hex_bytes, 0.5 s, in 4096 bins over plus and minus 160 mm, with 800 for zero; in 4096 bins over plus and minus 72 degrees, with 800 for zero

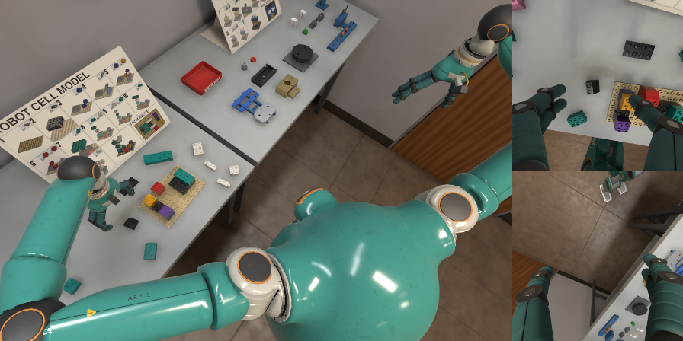R 541 531 511, 0 100 1, -100 0 8, 126, tips 0 -75 146, 12 74 147, -12 74 147. L -305 769 233, 0 100 -1, 45 1 89, 91, tips 0 55 145, 12 -53 146, -12 -54 146. Base. Camera 875, 11 89 44, 99 -12 0

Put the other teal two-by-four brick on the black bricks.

800800800800800800000800800800800800800800800800ABB17A7AF7E78027A1471800800800800800800800800800800800800
